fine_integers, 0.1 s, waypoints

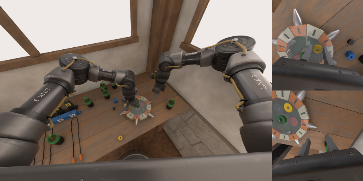R 542 -182 972, 0 0 -100, 77 -63 0, 50. L 474 21 908, 0 0 -100, 46 89 0, 36. Base. Head -3 50. Camera 127 -3 1522, 64 -3 -77, -5 -100 0
54151,-18181,97171,28358,13445,43,5003,47351,2142,90764,7511,30483,-54,3608,0,0,0,-468,8734

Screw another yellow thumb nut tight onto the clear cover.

54150,-18182,97171,28363,13448,37,5003,47351,2105,90781,-4384,31084,-8,3608,0,0,-1,-456,8732
